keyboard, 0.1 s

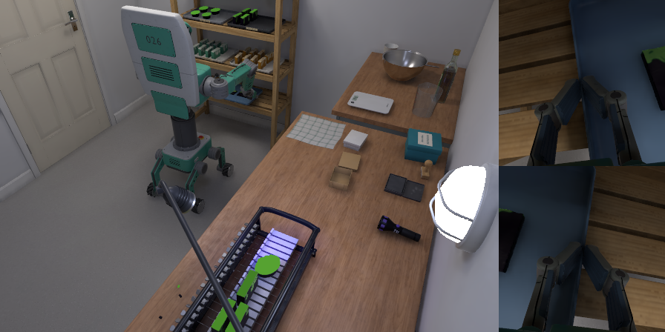R 41 1470 2668, 35 65 68, 89 1 -46, 4. L -275 1470 2835, 35 65 67, 89 0 -47, 4. Base. Camera 1925, 0 64 77, 100 1 0

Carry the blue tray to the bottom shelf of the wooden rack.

R> d6 f3 w12 x3 L> d6 f2 w12 x3
